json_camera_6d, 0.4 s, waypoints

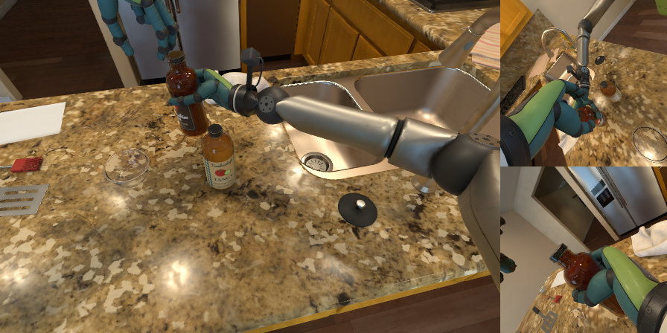R -165 -164 586, -97 23 1, -18 -76 63, 45, tips 15 13 123, 20 73 125, 4 72 125, -13 76 121, -28 82 109. L -177 -200 455, 0 63 78, -100 -7 5, 43, tips 15 -17 124, 24 -75 125, 6 -76 125, -10 -41 63, -22 -39 57. Head -2 50. Camera 517, 0 -64 -77
{"right": {"position": [-0.165, -0.164, 0.586], "rotation": [-0.148, -0.609, -0.779, -0.176, -0.759, 0.626], "gripper": 0.045, "thumb": [0.015, 0.013, 0.123], "index": [0.020, 0.073, 0.125], "middle": [0.004, 0.072, 0.125], "ring": [-0.013, 0.076, 0.121], "little": [-0.028, 0.082, 0.109]}, "left": {"position": [-0.177, -0.200, 0.455], "rotation": [-0.082, 0.776, -0.625, -0.997, -0.066, 0.049], "gripper": 0.043, "thumb": [0.015, -0.017, 0.124], "index": [0.024, -0.075, 0.125], "middle": [0.006, -0.076, 0.125], "ring": [-0.010, -0.041, 0.063], "little": [-0.022, -0.039, 0.057]}, "head": [-0.031, 0.880]}

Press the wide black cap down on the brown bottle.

{"right": {"position": [-0.216, -0.198, 0.623], "rotation": [-0.147, -0.611, -0.778, -0.179, -0.757, 0.628], "gripper": 0.031, "thumb": [0.018, 0.045, 0.118], "index": [0.021, 0.053, 0.120], "middle": [0.005, 0.062, 0.121], "ring": [-0.013, 0.069, 0.119], "little": [-0.028, 0.080, 0.109]}, "left": {"position": [-0.243, -0.152, 0.405], "rotation": [0.204, 0.759, -0.618, -0.979, 0.158, -0.129], "gripper": 0.043, "thumb": [0.015, -0.017, 0.124], "index": [0.024, -0.075, 0.125], "middle": [0.006, -0.076, 0.125], "ring": [-0.010, -0.041, 0.066], "little": [-0.021, -0.039, 0.058]}, "head": [-0.027, 0.876]}
